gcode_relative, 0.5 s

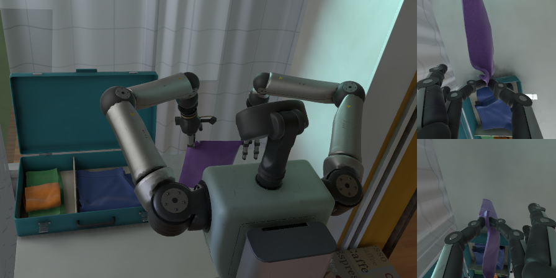R 600 -178 304, 17 0 -99, -99 -1 -17, 0, tips 0 -9 146, 23 81 144, 0 7 147, -23 77 145. L 600 33 312, 14 -23 -96, -93 31 -21, 0, tips 0 11 143, 23 -77 145, 0 -7 144, -23 -78 145. Base. Camera -670 447 1320, 76 -28 -59, -26 -96 13

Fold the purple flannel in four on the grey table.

T2 G91 G1 X0.0 Y0.0 Z0.0 A0.0 B0.0 C0.0 S0.0
